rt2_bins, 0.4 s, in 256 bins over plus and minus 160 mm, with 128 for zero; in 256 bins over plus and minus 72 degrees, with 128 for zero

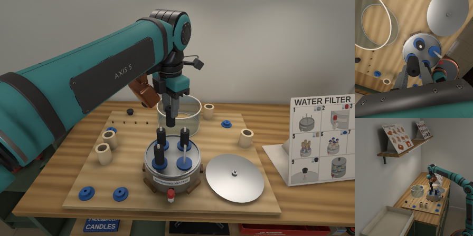R 517 -414 249, 0 0 -100, -91 -42 -1, 29. Camera 65 -326 573, 77 -19 -61, -23 -97 1

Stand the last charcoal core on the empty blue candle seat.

0 81 115 122 128 128 128 212
